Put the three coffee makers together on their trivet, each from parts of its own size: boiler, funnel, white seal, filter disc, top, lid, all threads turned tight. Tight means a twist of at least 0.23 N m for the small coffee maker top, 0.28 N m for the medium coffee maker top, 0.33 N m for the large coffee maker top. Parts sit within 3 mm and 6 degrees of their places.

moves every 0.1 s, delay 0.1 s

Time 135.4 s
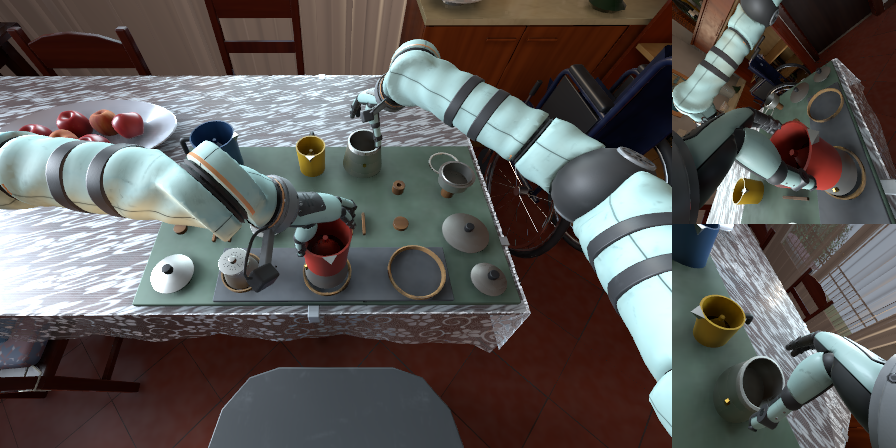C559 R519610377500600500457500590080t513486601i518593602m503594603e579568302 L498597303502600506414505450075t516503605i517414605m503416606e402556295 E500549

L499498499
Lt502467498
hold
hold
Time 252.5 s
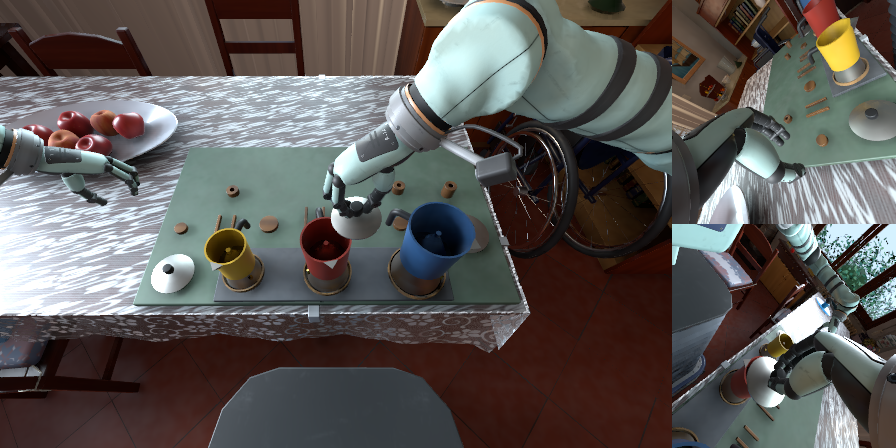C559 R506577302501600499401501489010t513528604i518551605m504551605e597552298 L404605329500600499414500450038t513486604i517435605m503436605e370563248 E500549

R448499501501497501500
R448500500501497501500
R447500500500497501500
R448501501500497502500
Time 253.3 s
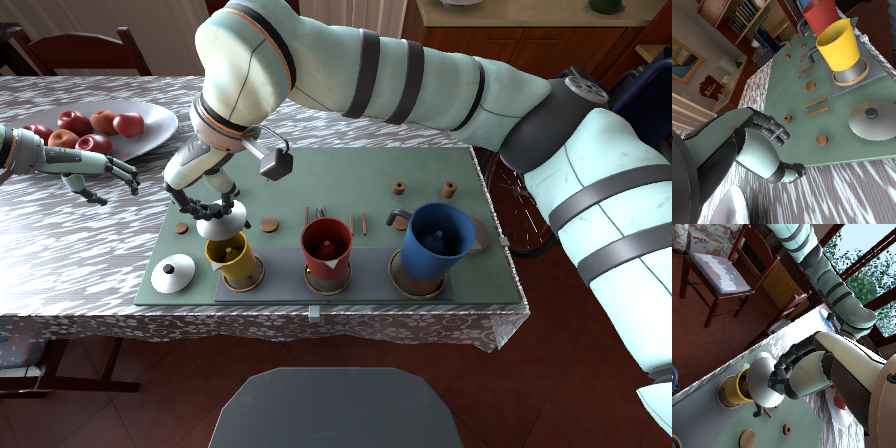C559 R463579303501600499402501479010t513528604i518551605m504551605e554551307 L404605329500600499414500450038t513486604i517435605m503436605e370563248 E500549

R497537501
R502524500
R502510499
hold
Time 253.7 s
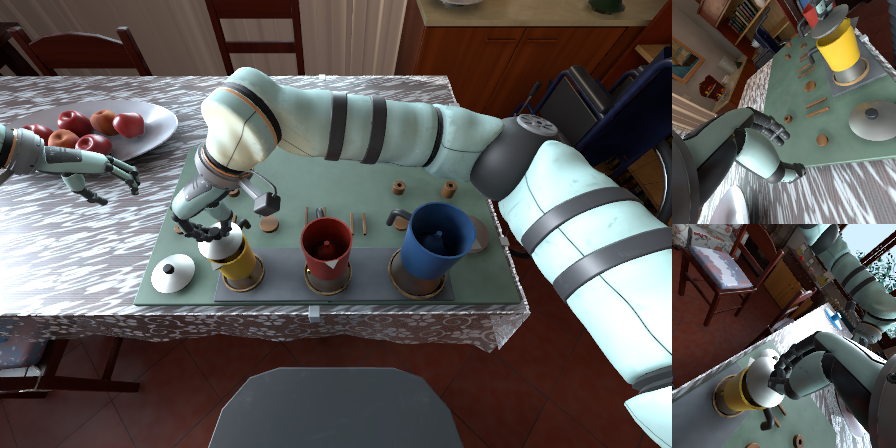C559 R457596304500600499403500477010t513528604i518551605m504551605e551560306 L404605329500600499413500450038t513486604i517435605m503436605e370563248 E500549

hold
hold
hold
hold
hold
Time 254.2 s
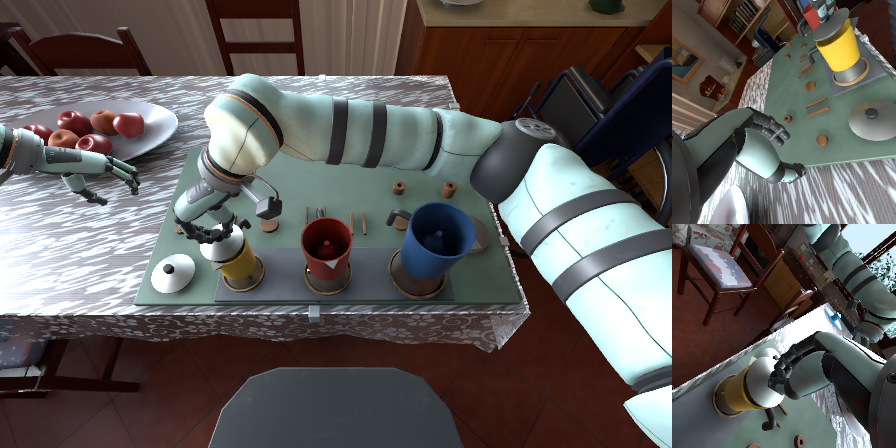C559 R457597304500600499403500477010t513528604i518551605m504551605e551561306 L404605329500600499414500450038t513486604i517435605m503436605e370563248 E500549

R502499499
hold
R502498499
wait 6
R501504499500500499500
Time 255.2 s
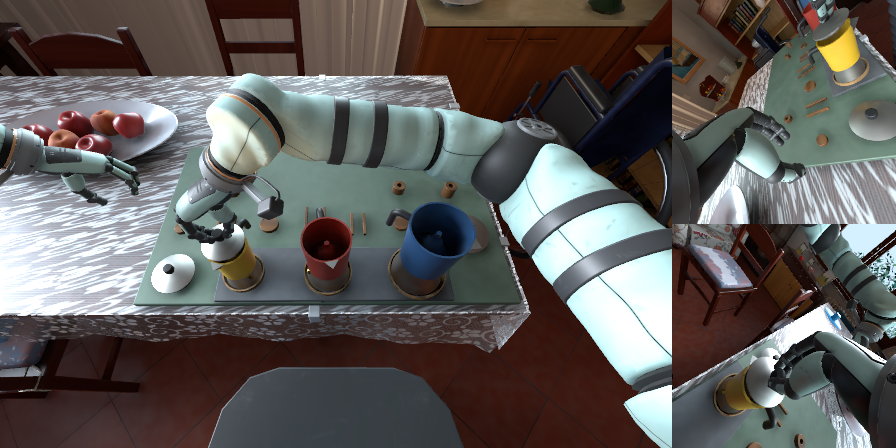C559 R457597304500600499403500477010t513528604i518551605m504551605e552561306 L404605329500600499414500450038t513486604i517435605m503436605e370563248 E500549

R500509499499500499500
R500508499
R501503499t500509497i500494498
R501500499t500503499i500498499m500499499
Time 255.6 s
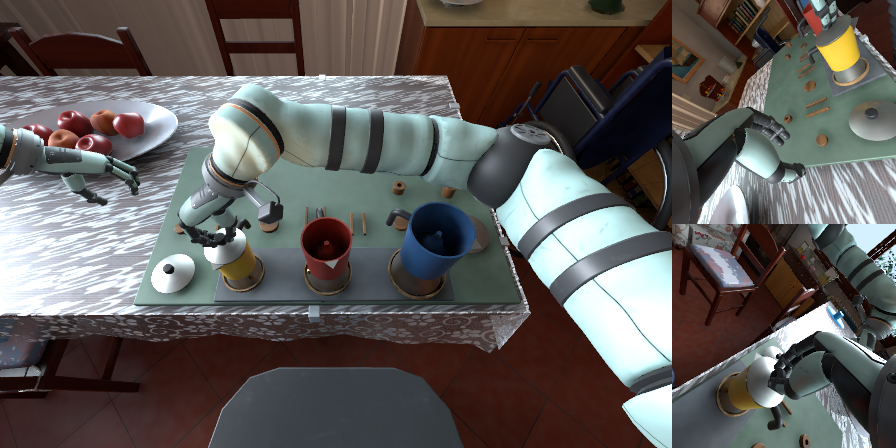C559 R457600304501600498403500477010t513528604i518551605m504551605e551563305 L404605329500600499414500450038t513486604i517435605m503436605e370563248 E500549

Rt500499500i500501500m500501500
Rt500499500m500502500
Rt500498500i500502500m500502500
Rt500498500i500502500m500502500
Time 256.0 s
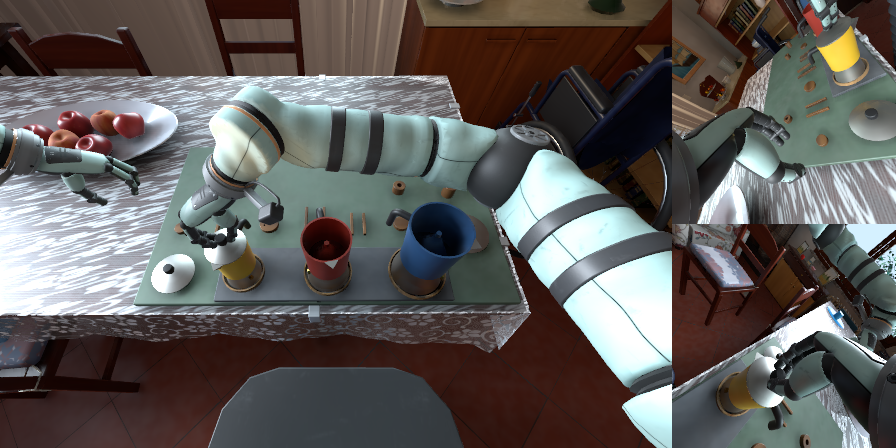C559 R457600304501600498403500477014t513526604i518552605m503553605e551563305 L404605329500600499413500450038t513486604i517435605m503436605e370563248 E500549

Rt500497500i500504500m500503500
Rm500503500
Rt500498500
Rm500502500
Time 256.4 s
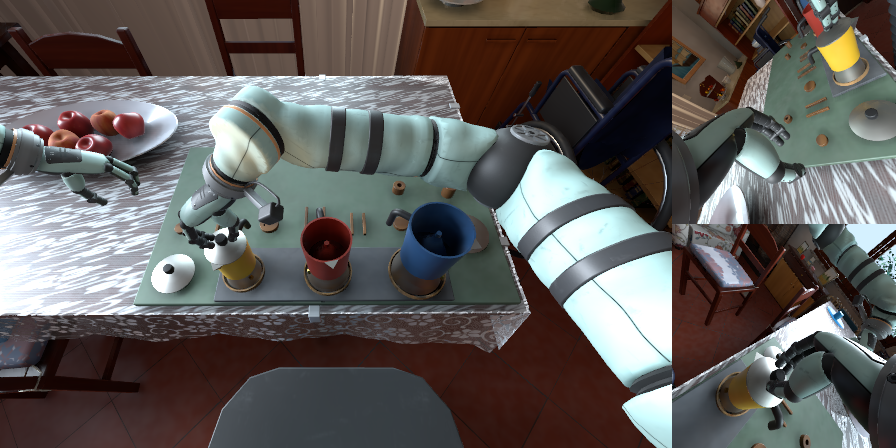C559 R457600304501600498403500477020t513523604i518556605m503556605e551563305 L404605329500600499413500450038t513486604i517435605m503436605e370563248 E500549

Rt500499500
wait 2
R501486499500501500500 L505493493
R503473500500502500500t500496500i500503500m500503500 L510488486500499500500
R512463501500504500500t500492500i500508500m500507500 L518490475500498500500
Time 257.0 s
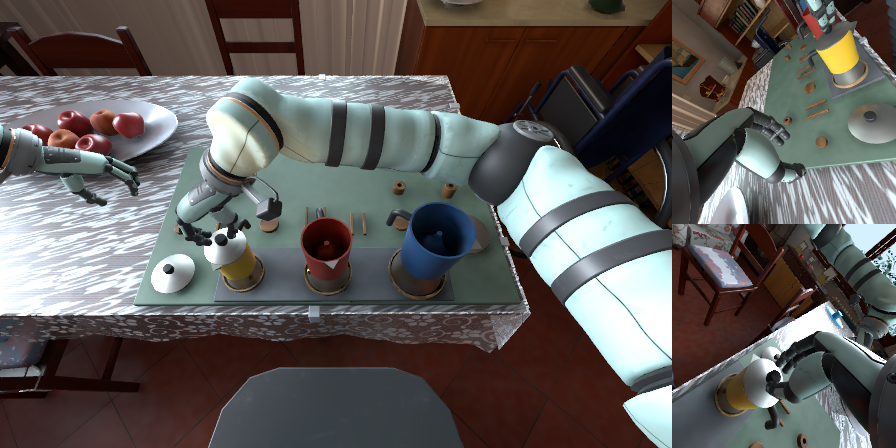C559 R457596304501600498402500478022t513522604i518557605m503557605e551562305 L405603327500600500414500450038t513486604i517435605m503436605e370563247 E500549

R523457503500507500500 L525496465500497500500
R536464506500509500500 L528501461500497500500
R546476509500509500500 L527508461500498500500e497497474
R551488511500509500500 L523521468500498500500e499510479
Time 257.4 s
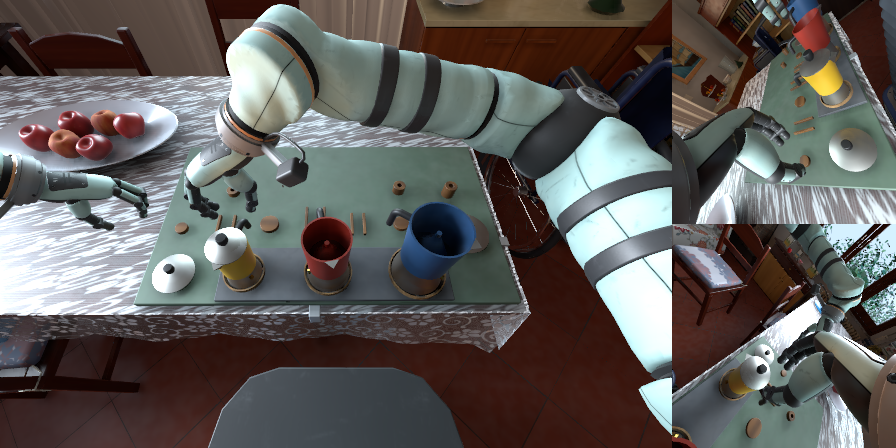C559 R467582306500600498401500487036t513515604i518564605m503564605e561553308 L414603315500600500416500446038t513486604i517435605m503436605e367555237 E500549

R553495511500509499500 L517532476499497499500
R554498511500509499500 L510534485
R554499512500509499500 L505530492500499500500
R555500511500509499500 L503519497
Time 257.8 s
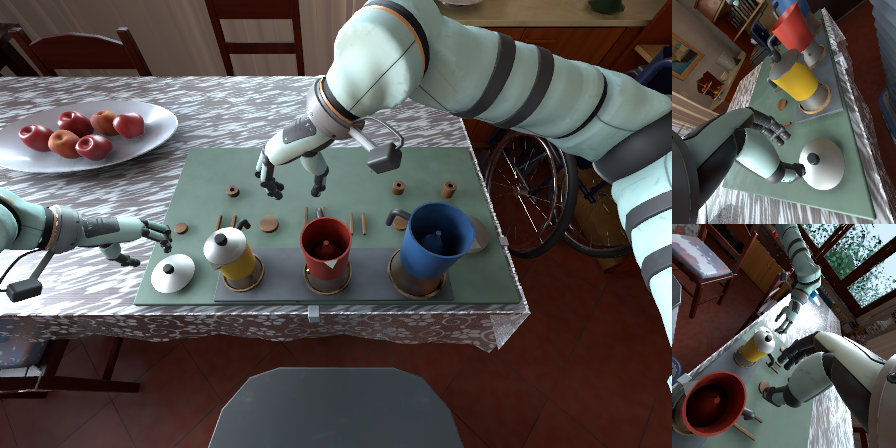C559 R492579312500600499400500503037t513514604i518565605m503564605e582553304 L421617304500600500418500443038t513486604i517435605m503436605e367562229 E500549

R555499511500509499500 L501508498
R555499511499509499500
R555500511499509500500 L501499499
R555500511500510500500
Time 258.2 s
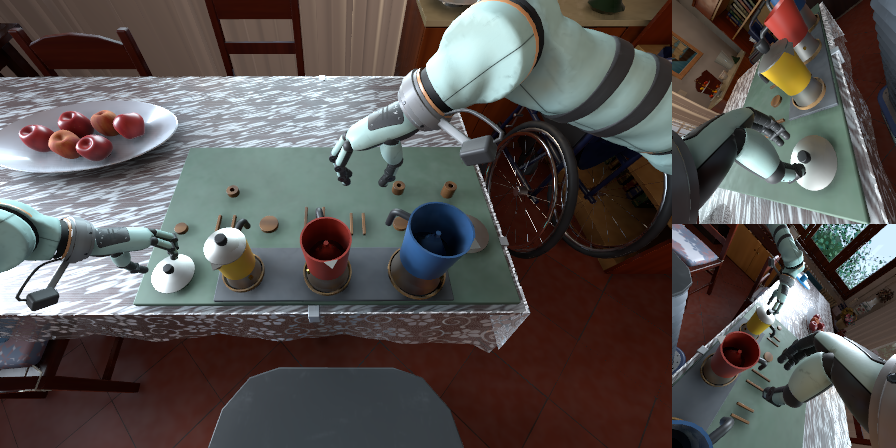C559 R515579317500600499401500517037t513514604i518565605m503564605e603553295 L421621304500600500418500443038t513486604i517435605m503436605e368566229 E500549

R554500511500509499500
R554499511500509499500
R555499511500509499500
R555500511500509499500
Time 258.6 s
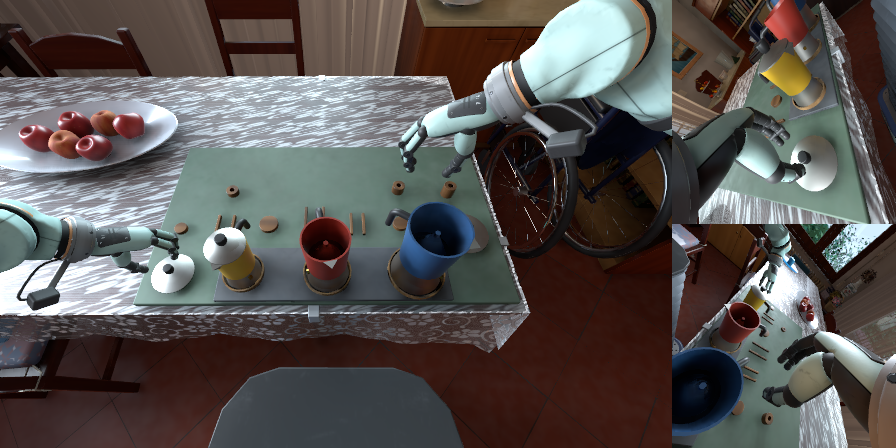C559 R538579322499600499405500531037t513514604i518565605m503564605e619551280 L422621304500600500418500443038t513486604i517435605m503436605e368566229 E500549

R554500511500510499500
R554500511500510499500
R551500511500509500500
R540505508500507500500
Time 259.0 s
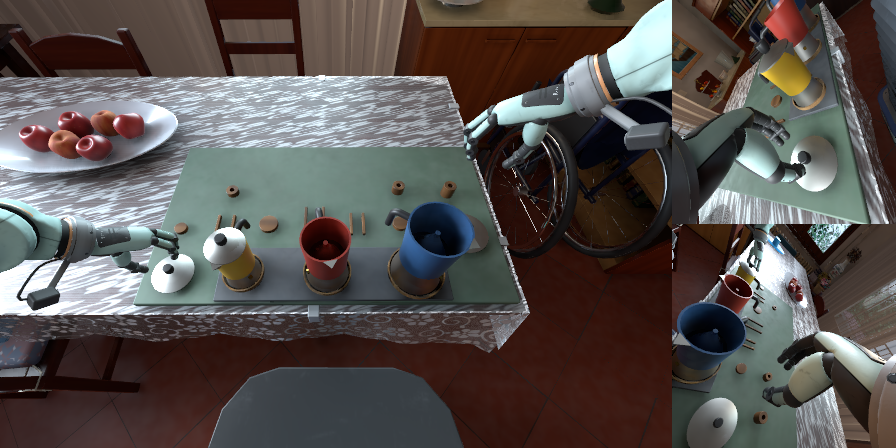C559 R562579327499600500410500544037t513514604i518565605m503564605e629547265 L421621304500600500418500443038t513486604i517435605m503436605e367566229 E500549

R526509505500505499500
R513506502
R504501500500501499500
R500499499
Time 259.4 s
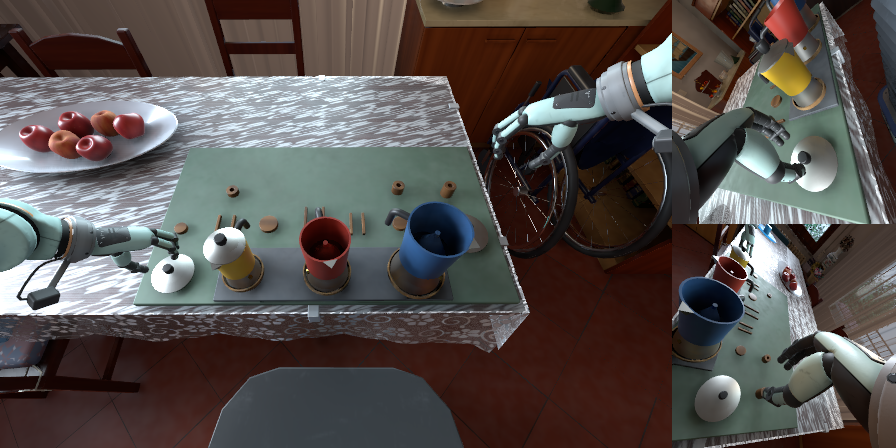C559 R572582329500600499413500549037t513514604i518565605m503564605e631545259 L421621304500600500418500443038t513486604i517435605m503436605e367566229 E500549

hold
hold
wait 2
R499499499
hold
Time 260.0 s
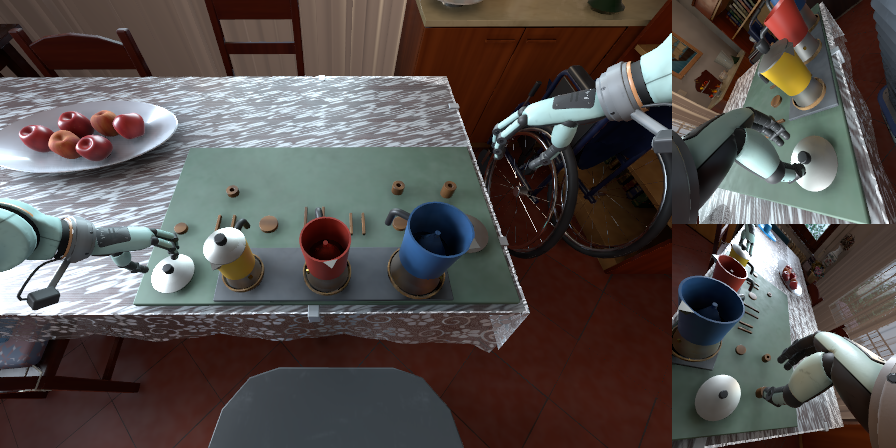C559 R572582329500600499413500550037t513514604i518565605m503564605e631545259 L421621304500600500418500443038t513486604i517435605m503436605e367566229 E500549

hold
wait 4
L500504499t500495500i500505500m500504500
L500511499
L500515499500499500500i500505500m500504500
